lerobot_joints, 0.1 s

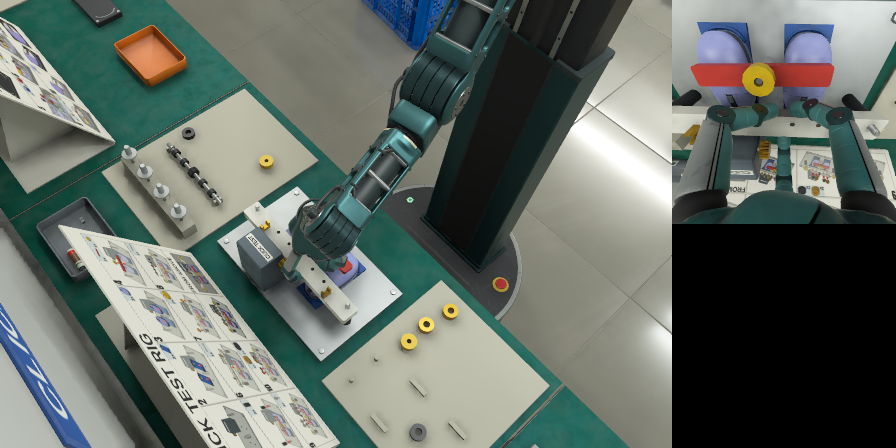R joints -12 30 49 -32 -102 -48, 499 25 70, 6 -3 -100, 48 88 1, 30, tips 0 -17 148, 14 8 150, -33 19 153. Torso joints 838. Base. Camera 810 405 1051, -35 -37 -86, -76 65 3
{"j1.pos": -12.0, "j2.pos": 29.8, "j3.pos": 48.7, "j4.pos": -32.0, "j5.pos": -102.5, "j6.pos": -48.0, "grip.pos": 20, "thumb_x.pos": 0.0, "thumb_y.pos": -16.6, "thumb_z.pos": 147.7, "index_x.pos": 13.9, "index_y.pos": 8.0, "index_z.pos": 150.0, "middle_x.pos": -32.5, "middle_y.pos": 18.8, "middle_z.pos": 152.9, "t1.pos": 837.9, "forward.pos": 0.0, "left.pos": 0.0, "turn_left.pos": 0.0}

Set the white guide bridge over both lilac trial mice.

{"j1.pos": -12.0, "j2.pos": 30.1, "j3.pos": 47.8, "j4.pos": -31.9, "j5.pos": -102.1, "j6.pos": -47.7, "grip.pos": 32, "thumb_x.pos": 0.0, "thumb_y.pos": -39.6, "thumb_z.pos": 151.7, "index_x.pos": 31.9, "index_y.pos": 18.0, "index_z.pos": 152.0, "middle_x.pos": -33.5, "middle_y.pos": 18.8, "middle_z.pos": 151.9, "t1.pos": 837.8, "forward.pos": 0.0, "left.pos": 0.0, "turn_left.pos": 0.0}
